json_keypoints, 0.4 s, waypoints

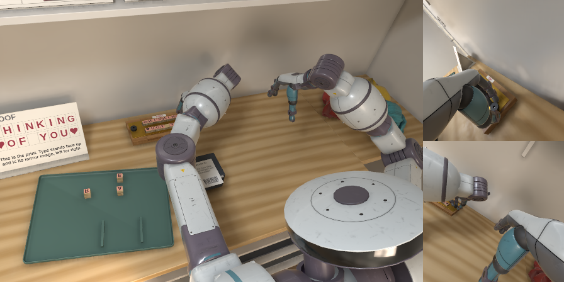R 720 -282 245, 0 0 -100, 100 0 0, 119, tips 21 -14 152, 30 130 154, 6 130 155. L 954 -27 48, 1 2 -100, -33 -94 -2, 20, tips 21 -37 153, 34 -77 155, 9 -78 155. Base. Camera -13 418 1018, 60 -35 -72, -39 -91 12
{"right": {"points": [720.2, -282.0, 365.3, 650.6, -282.1, 245.3, 789.6, -282.1, 245.3], "thumb": [21.3, -13.6, 151.9], "index": [30.0, 129.6, 153.6], "middle": [5.7, 130.3, 154.5]}, "left": {"points": [952.3, -28.6, 168.3, 947.1, -45.7, 47.9, 960.2, -7.9, 48.6], "thumb": [21.3, -36.7, 153.0], "index": [33.7, -76.8, 155.0], "middle": [9.2, -77.6, 154.6]}, "base": [0.0, 0.0, 0.000]}

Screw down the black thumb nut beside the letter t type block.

{"right": {"points": [720.0, -282.2, 365.5, 650.4, -282.2, 245.5, 789.4, -282.2, 245.5], "index": [30.0, 129.5, 153.6], "middle": [5.7, 130.2, 154.5]}, "left": {"points": [952.5, -28.8, 168.5, 949.5, -38.4, 48.4, 957.4, -16.4, 48.7], "thumb": [22.3, -43.3, 151.6], "index": [32.9, -71.3, 153.2], "middle": [9.2, -73.2, 153.3]}, "base": [-0.1, 0.0, 0.000]}
